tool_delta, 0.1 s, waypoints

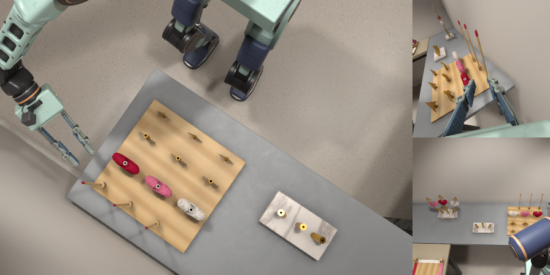R -312 1256 110, 50 57 -65, -80 2 -60, 34. Base. Camera 2158, 0 99 12, 100 0 0

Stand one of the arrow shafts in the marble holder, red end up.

R495518509499500499500 B500500500
